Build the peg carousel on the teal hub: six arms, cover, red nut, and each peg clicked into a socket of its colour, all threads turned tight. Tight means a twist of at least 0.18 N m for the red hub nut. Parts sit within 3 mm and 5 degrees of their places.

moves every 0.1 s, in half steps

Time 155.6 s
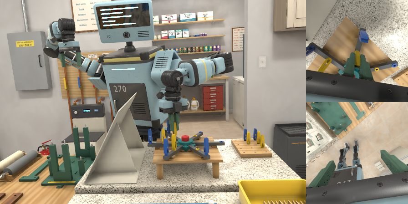C510 R389506590500600500413500549110e345477648 L520578501500600499591500541011e583512545

hold
L498502501
L498506501500500500514
hold
hold
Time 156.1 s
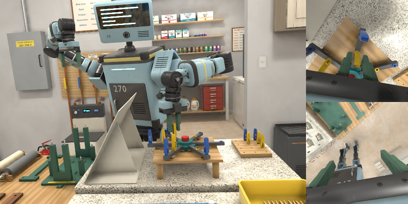C510 R389506590500600501413500549110e345477648 L520579501500600499591500541025e582512544

hold
L502498499
L502478499
L505456502500498500500
L528444507500490500500
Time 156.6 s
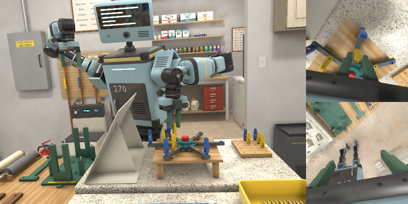C510 R389506590500600501413500549110e345477648 L520574501500600499591500542025e583511545

L557448513502480499503
L586478519502470499500
L605512521500462500500
L613528524500460500500
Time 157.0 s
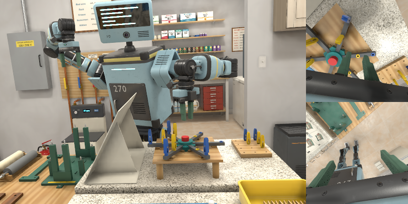C510 R389506590501600501413500549110e345477648 L537569504500600499580500560028e593521557

L611530525500460500500
L611530525501460497500e529566577
L613532524501458497500
L613532524502458499500
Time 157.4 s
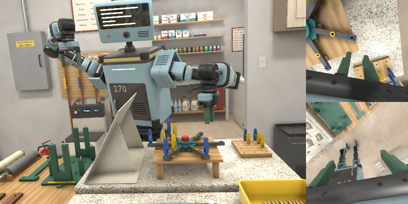C510 R389506590501600501413500549110e345477648 L561575509500600499559500581028e600537574

L613532524500458500500e513532565
L613530524499460498500e515514566
L610528523501460497500
L608528522500460500500
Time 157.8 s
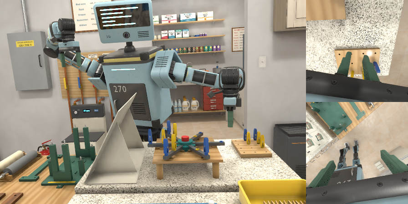C510 R389506591500600500413500549110e345477648 L585581514500600500531500595028e603543588

L598532520500464500500
L576530515499472498500
L551524509501482497500
L525514506501490497500
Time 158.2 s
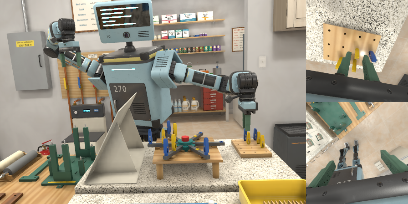C510 R389506590500600501413500549110e345477648 L602587517500600500510500599028e603546594

L507506501
hold
hold
L502520499500498500500
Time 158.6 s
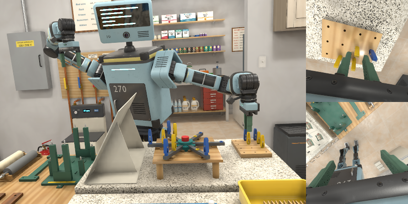C510 R389506590500600501413500549110e345477648 L603588518501600500508500600028e602546594

L504540500
L503548501
L500544500498500501472
L500526500
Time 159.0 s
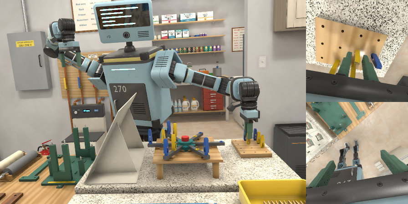C510 R389506590500600501413500549110e345477648 L604598518501600500508500600019e602548595

L500508500
hold
L500498500
L500476500
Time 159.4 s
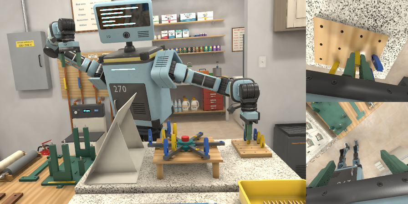C510 R389506590500600501413500549110e345477648 L604598518501600499508501600011e602549595

L496448497
L485422487500510500500
L468412473502522499500
L441430450502532499500e502458439
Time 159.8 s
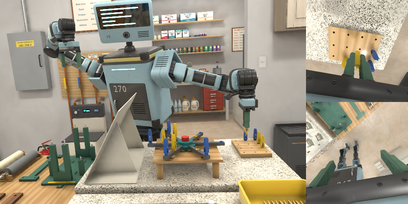C510 R389506591500600501413500549110e345477648 L599581513501600499518500598011e602545591

L421456431502540499500e497450422
L411474423500542500500e490448418
L408480422498542501500
L406482423498542501500
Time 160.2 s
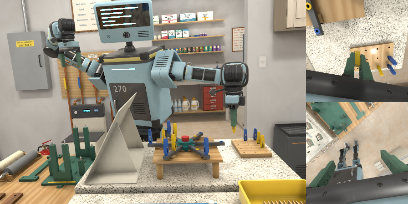C510 R389506590500600501413500549110e345477648 L579576497501600500548500588011e600534573

L406482423500540500500
L407482420500540500500
L406482418499542503500
L405484421499542503500
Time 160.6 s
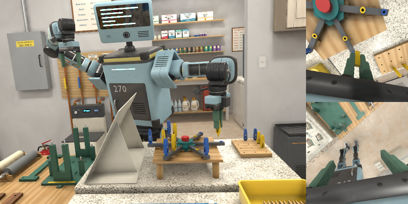C510 R389506590500600501413500549110e345477648 L559572480501600501573499569011e591519553

L406484423498542501500e424444419
L409490424498540501500
L416498429498538501500
L439512449498528501500e431476451
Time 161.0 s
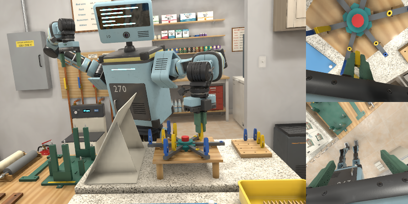C510 R388506590500600501413500549110e345477648 L540571465501600500589499545011e572508536

L463526469498516501500e453486471
L487520486498506501500
L498508496
hold
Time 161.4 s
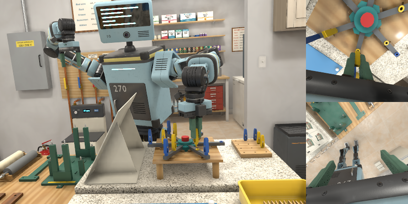C510 R389506590500600501413500549110e345477648 L537574462501600499591500541011e566506533

hold
L502506499
L505510497
L506514499
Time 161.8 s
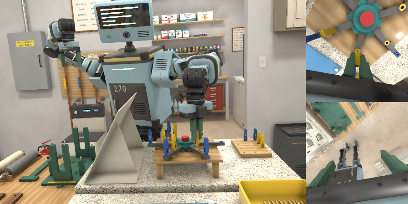C510 R389506590500600501413500549110e345477648 L537576462501600500591500541011e566507532

L502514499
L500516500e494494496
L500520500e494494496
L500522500
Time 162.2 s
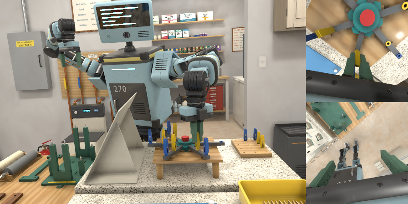C510 R388506591501600501413500549110e345477648 L538578462501600499591499541011e565506532

L500522500
L500522500
L500514500
L500504500
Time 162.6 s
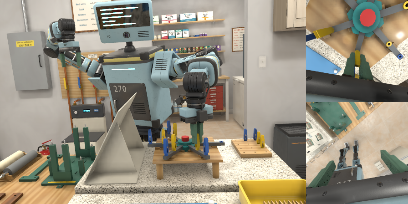C510 R389506591501600501413500549110e345477648 L538579462501600499591499541011e565506532

L500496500
L500494500
hold
L500494500
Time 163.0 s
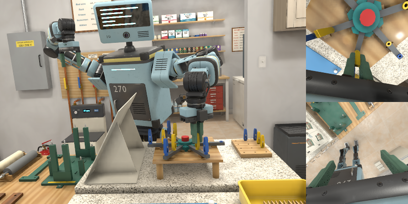C510 R389506590500600501413500549110e345477648 L538578462501600500591500541011e565506532

hold
hold
L500502500
L500506500500502500514
L500506500
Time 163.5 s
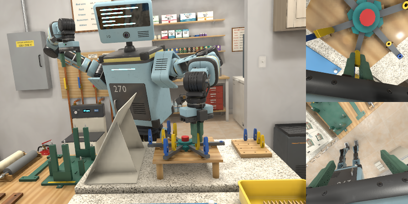C510 R389506590500600500413500549110e345477648 L538579462501600500592500540011e565506532

hold
hold
L500496500
L500476500
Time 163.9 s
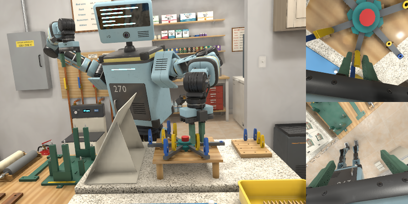C510 R389506590500600501413500549110e345477648 L538579462501600500592500540025e565506532

L504454503500498500500
L526446517500488500500
L555450532500478500503
L581480546500468500500
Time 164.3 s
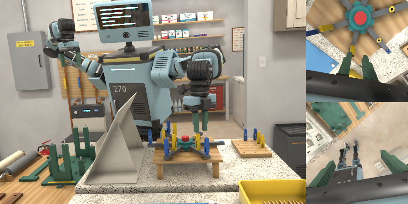C510 R388506590501600501413500549110e345477648 L543568465501600499588500548028e572504537

L596510554502462499500
L602528556502460499500
L600530557500460500500
L600530557500460500500
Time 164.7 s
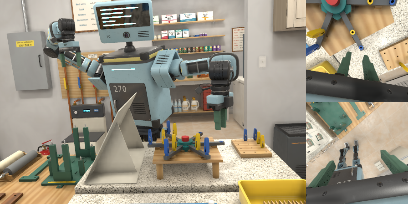C510 R389506590501600501413500549110e345477648 L565572477501600499570500571028e589515551

L600530557502460499500
L600530557502460499500e535582565
L601530559502460499500e527576567
L603530560502460499500e520564561
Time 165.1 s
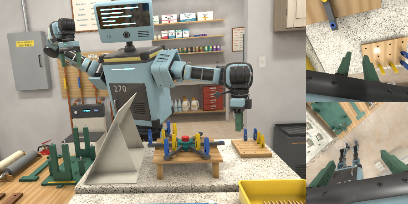C510 R389506590500600500413500549110e345477648 L586578489500600499546501589028e597533565

L603532560502460499500e514556558
L597528556500460500500e510544555
L591530552502462499500
L570528540501472497500
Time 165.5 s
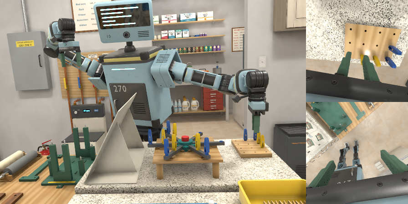C510 R389506591500600500413500549110e345477648 L607585501500600500517500598028e599544577

L548524526499482498500
L523514511500490500500
L508504503
hold
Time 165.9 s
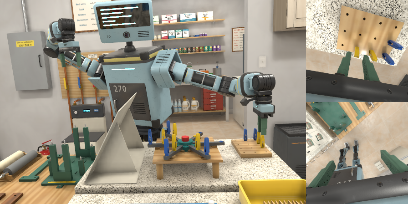C510 R389506590500600501413500549110e345477648 L614588505500600500508500600028e600546580

hold
L502520499
L503542501499502498500
L503550501
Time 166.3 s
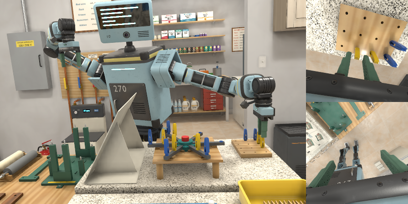C510 R389506590500600501413500549110e345477648 L614592505501600500509500600028e599547580

L502544499500502500472
L500526500
hold
L500500500
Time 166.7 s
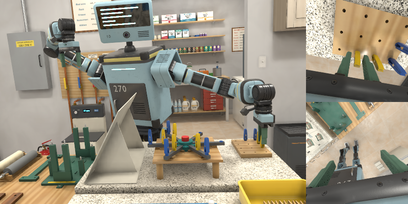C510 R389506590500600501413500549110e345477648 L614598505501600500510500600022e599548581

L500500500
hold
L500498500
L497478499
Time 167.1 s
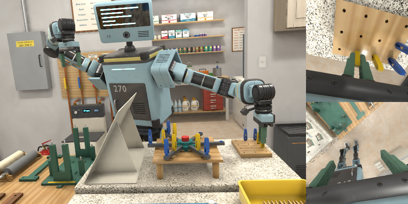C510 R389506590500600501413500549110e345477648 L614598505501600500510500600011e599548581

L491456500500496500500
L463444496500482500500
L431446495501466502500e501492493
L407454491500460500500e505480491
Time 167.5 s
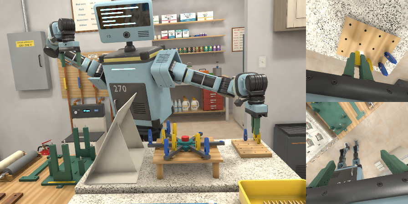C510 R389506591500600501413500549110e345477648 L604586504501600499492501600011e599547580

L396466489502456499500e502480486
L391474489503456501500e498484477
L391474489501456502500
L388474488501456502500
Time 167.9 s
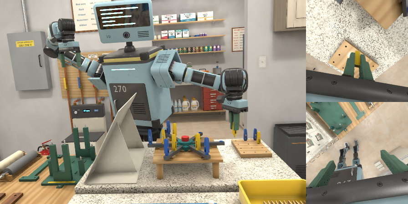C510 R389506590500600501413500549110e345477647 L580581502501600500460501592011e599543576

L388472488499456503500
L388474488498456501500
L388474488500456500500
L393476488501458502500
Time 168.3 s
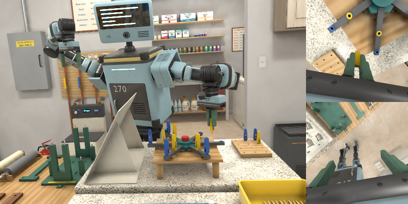C510 R389506590500600501413500549110e345477648 L556575500502600500433501574011e597535566

L400482490499460503500
L423494492499470503500
L450504493501482502500
L476506496501492502500
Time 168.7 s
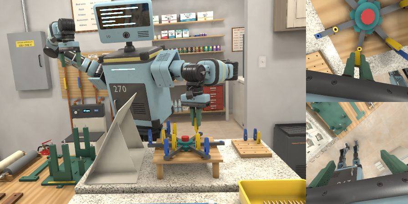C510 R388506590500600501413500549110e345477648 L542574499501600500420501560011e593523557

hold
hold
hold
L496502500500496500500
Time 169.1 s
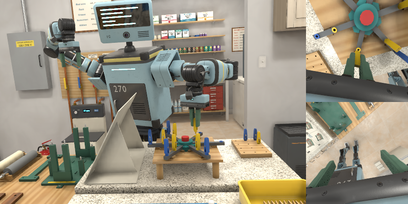C510 R389506590500600501413500549110e345477648 L541574499500600500419500559011e593522556

L492504502500494500500
L494506501
L497508499
L500512500
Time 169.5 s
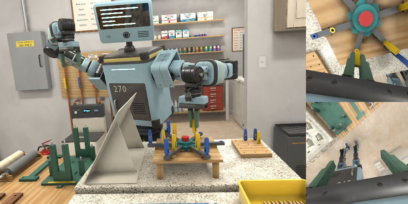C510 R389506590500600501413500549110e345477648 L540576499501600500418500557011e592521556

L500514500
L500516500
L500518500
L499522498
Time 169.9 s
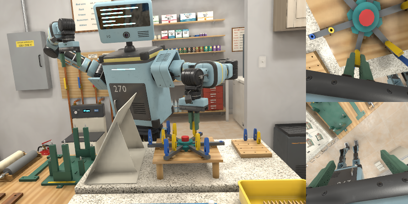C510 R389506591500600500413500549110e345477648 L540578499501600500418501558011e592521556

L501522497
L502520499
hold
L500504500
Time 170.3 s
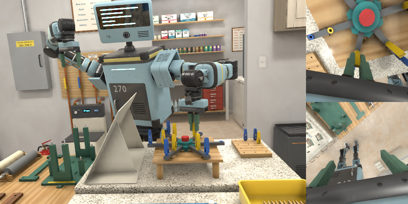C510 R388506591501600501413500549110e345477648 L540579499501600500418501558011e592521555

L500494500
L500492500
hold
hold
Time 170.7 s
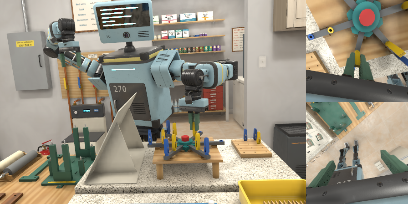C510 R389506590500600501413500549110e345477648 L540578499500600500418500557011e592522556

hold
hold
L499504498
L499508498499500498514
hold
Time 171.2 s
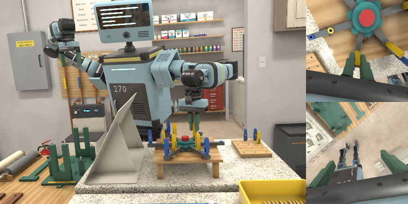C510 R389506590500600500413500549110e345477648 L540579499501600500418501558021e592521555

hold
hold
L501498502
L501476502
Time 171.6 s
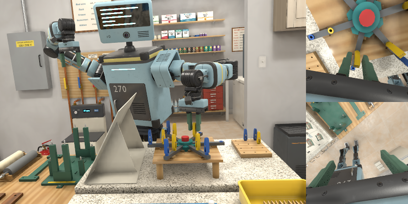C510 R389506590500600501413500549110e345477648 L540578499501600500418501558025e592521555

L505452502501502502500
L532444507501512502500
L565454516500524500503
L593486525500536500500e519584551
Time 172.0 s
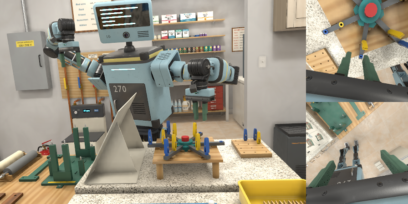C510 R388506590501600501413500549110e345477648 L550568501500600499426501567028e595528560

L609518530500544500500e523578567
L616534531502546499500e523554573
L618536531501546497500e526520574
L615532528499546498500e526502574
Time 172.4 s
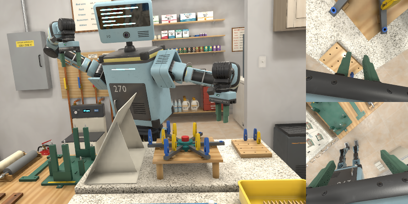C510 R389506590500600500413500549110e345477648 L574574507500600500453500588028e600540575

L616534530501546497500e519504564
L617534529501546497500
L616536530499546498500
L611536530499544498500
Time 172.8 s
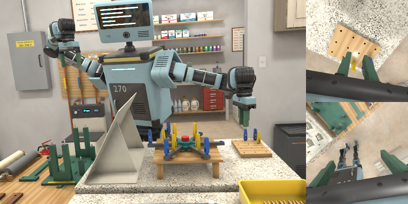C510 R389506590501600501413500549110e345477648 L599582513500600500486500599028e603543587

L603534527499542498500
L580530520499532498500
L555528514499522498500
L527516505499512498500
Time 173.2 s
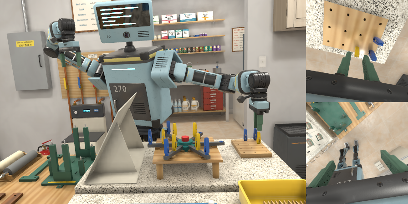C510 R389506590500600501413500549110e345477648 L615588517500600500508500600028e603544592

L509506500
hold
hold
L497522499
L497542499
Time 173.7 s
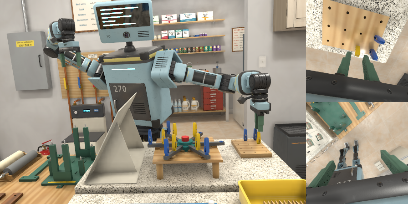C510 R389506590500600501413500549110e345477648 L615590517501600499509500600028e603544593

L498550501e500504500
L500544500500500500472
L500528500
hold
